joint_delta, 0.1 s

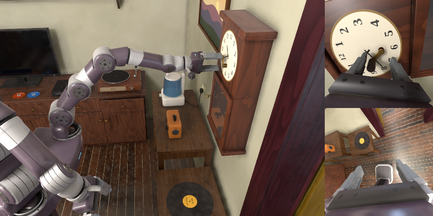R joints 23 -7 6 136 38 37 124, 353 -221 1290, 35 25 -90, 12 -97 -22, 94. L joints 17 39 -4 73 -27 -19 93, 750 364 1521, 99 15 -1, -7 37 -93, 66. Torso joints 918. Camera 569 -667 1997, -5 81 -58, 100 6 -1

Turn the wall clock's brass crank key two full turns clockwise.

R506503500497500503496500 L490498496493540519529494
